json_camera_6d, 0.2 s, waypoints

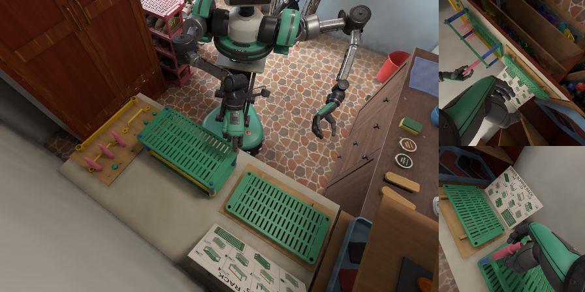R 68 -24 824, 2 48 88, -5 88 -47, 29, tips 15 25 124, 24 69 125, 6 69 126, -10 41 62, -21 39 57. L 472 -49 938, 15 95 -27, 94 -22 -25, 34, tips 15 -23 125, 21 -71 125, 4 -71 125, -12 -72 122, -27 -74 109. Base. Camera 1820, 1 -46 -89
{"right": {"position": [0.068, -0.024, 0.824], "rotation": [0.999, 0.033, -0.043, -0.049, 0.879, -0.474], "gripper": 0.029, "thumb": [0.015, 0.025, 0.124], "index": [0.024, 0.069, 0.125], "middle": [0.006, 0.069, 0.126], "ring": [-0.010, 0.041, 0.062], "little": [-0.021, 0.039, 0.057]}, "left": {"position": [0.472, -0.049, 0.938], "rotation": [0.302, 0.217, 0.928, 0.941, -0.221, -0.255], "gripper": 0.034, "thumb": [0.015, -0.023, 0.125], "index": [0.021, -0.071, 0.125], "middle": [0.004, -0.071, 0.125], "ring": [-0.012, -0.072, 0.122], "little": [-0.027, -0.074, 0.109]}, "base": [0.000, 0.000, 0.000]}

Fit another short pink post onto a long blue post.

{"right": {"position": [0.068, -0.039, 0.798], "rotation": [0.998, 0.036, -0.043, -0.052, 0.880, -0.472], "gripper": 0.029, "thumb": [0.015, 0.025, 0.124], "index": [0.024, 0.068, 0.125], "middle": [0.006, 0.069, 0.126], "ring": [-0.010, 0.041, 0.064], "little": [-0.021, 0.039, 0.057]}, "left": {"position": [0.472, -0.049, 0.938], "rotation": [0.302, 0.217, 0.928, 0.941, -0.221, -0.255], "gripper": 0.033, "thumb": [0.015, -0.023, 0.125], "index": [0.021, -0.072, 0.125], "middle": [0.004, -0.071, 0.125], "ring": [-0.012, -0.071, 0.122], "little": [-0.027, -0.074, 0.109]}, "base": [0.000, 0.000, 0.000]}
